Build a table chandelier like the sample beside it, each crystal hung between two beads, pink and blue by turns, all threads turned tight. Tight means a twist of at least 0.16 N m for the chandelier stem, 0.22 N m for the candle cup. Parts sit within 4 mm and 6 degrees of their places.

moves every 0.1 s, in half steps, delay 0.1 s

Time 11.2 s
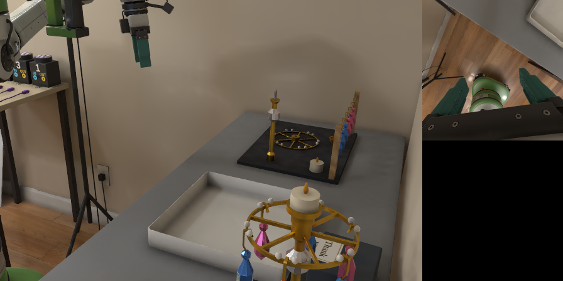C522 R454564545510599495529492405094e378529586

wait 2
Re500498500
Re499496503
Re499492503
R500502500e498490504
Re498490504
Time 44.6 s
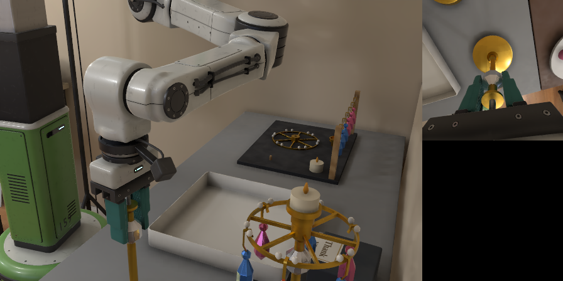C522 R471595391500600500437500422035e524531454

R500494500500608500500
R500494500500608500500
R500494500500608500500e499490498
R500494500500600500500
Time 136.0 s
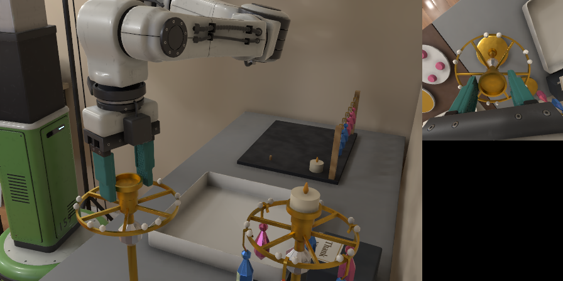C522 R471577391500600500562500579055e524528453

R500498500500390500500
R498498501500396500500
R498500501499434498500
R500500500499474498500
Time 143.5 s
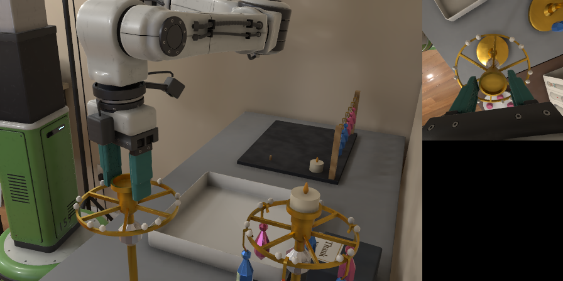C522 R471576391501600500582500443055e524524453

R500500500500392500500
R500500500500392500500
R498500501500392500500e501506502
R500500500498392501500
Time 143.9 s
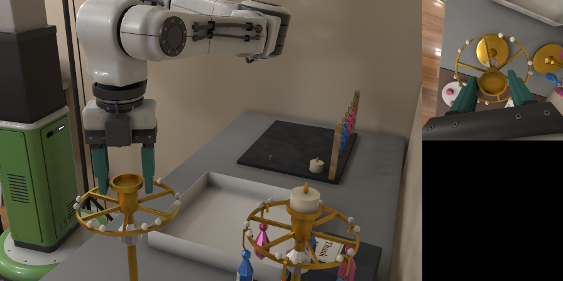C522 R471576391500600500598500517055e524526453

R500498500500394500500
R500500500500394500500e497510499
R498500501500392500500
R501500502500392500500e501504502
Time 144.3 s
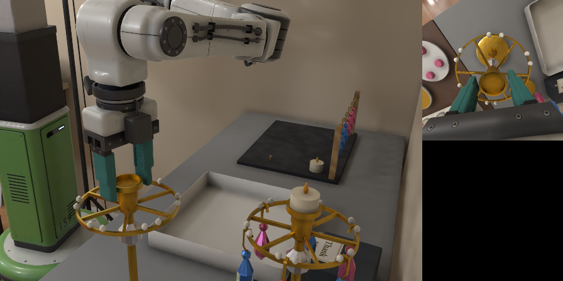C522 R471576391500600500558500582055e524528453

R500500500500392500500
R500498500500392500500
R498500501500394500500e497510499
R500498500500394500500
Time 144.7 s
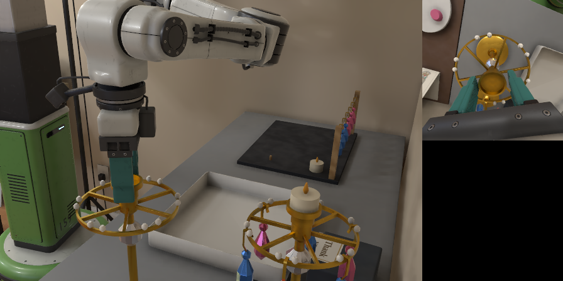C522 R471576391500600500483500599055e523530453

R500498500499400498500
R500500500499436498500e501504502
R498500501498476501500
hold
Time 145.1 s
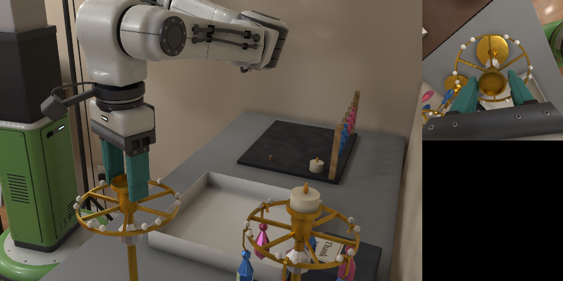C522 R471576391501600500432501574055e523531453

R500500500500500500494
hold
hold
R500498500500500500494
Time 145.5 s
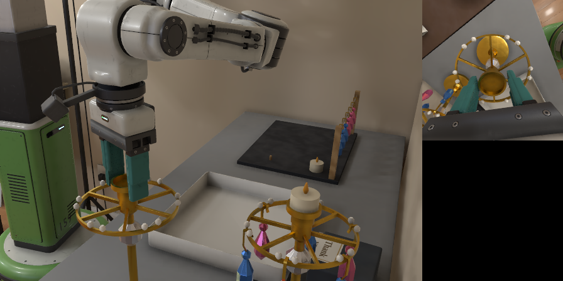C522 R471576391500600500432501574049e523531453

R500498500500500500494
R498500501500500500494
hold
R498500501500500500494
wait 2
R498500501500544500500
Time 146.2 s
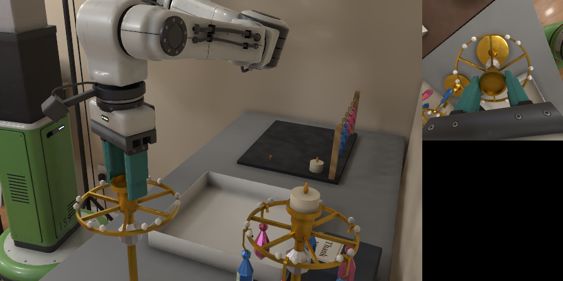C522 R471576391501600500432501573045e523531453

R498500501500588500500
R498500501500606500500e502486499
R498500501500608500500
R498498501500608500500
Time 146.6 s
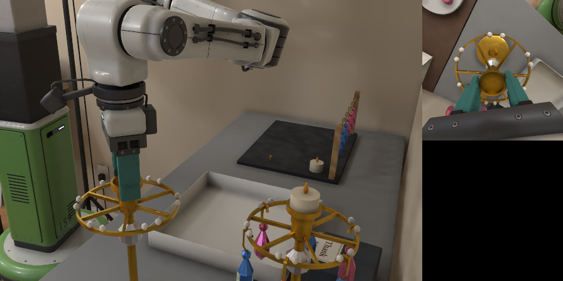C522 R471576391500600500475501597045e523530453

R498498501502608499500e503488501
R498498501502608499500
R498498501500608500500
R498498501502608499500e499490498
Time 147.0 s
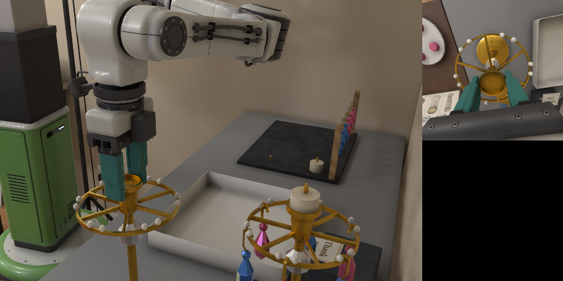C522 R471576391500600499558500582045e524528454

R498498501502608499500
R498498501502608499500e499488498
R498498501502608499500
R498498501500608500500
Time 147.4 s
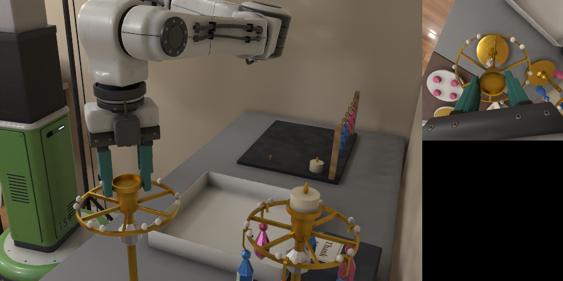C522 R471576391500600500596500527045e524526454

R498498501500608500500e503488501
R498498501499608498500
R498498501499608498500
R498498501500608500500
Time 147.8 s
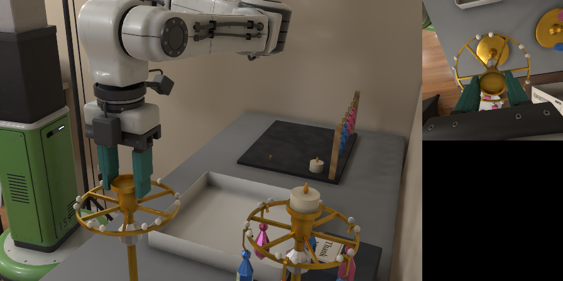C522 R471576391500600500587500451045e524525454

R498498501500602500500e499490498
R498498501499580498500
R498500501499556498500
R498500501500544500500
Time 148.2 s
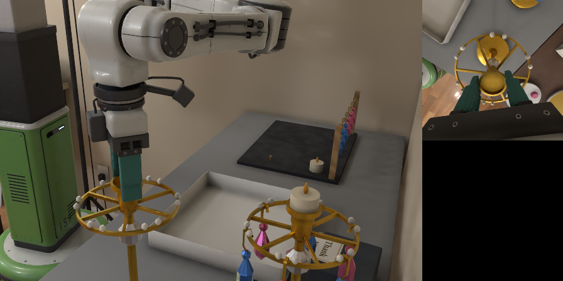C522 R471576391500600500535500406045e524524454

R498500501500540500500
R498500501500540500500
R498502501500542500500
R498502501500544500500e499494498
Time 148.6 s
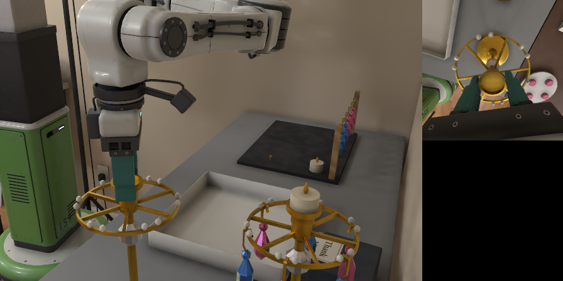C522 R471576391500600500507500400045e524524453

R500502500500542500500
R500502500500532500504
R501502502500522500500
R500502500500514500500
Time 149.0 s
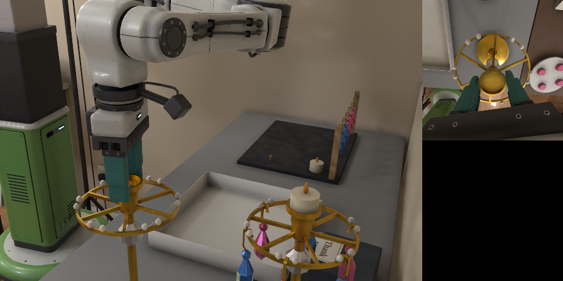C522 R471577391500600500482500402047e524523453

R500502500500510500500
hold
hold
hold
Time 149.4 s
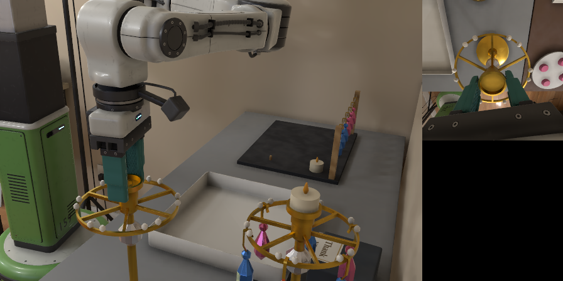C522 R471577391500600500475500403046e524523453

hold
R500502500500516500500
R500502500500530500500
R500502500500530500500
R500502500500520500500
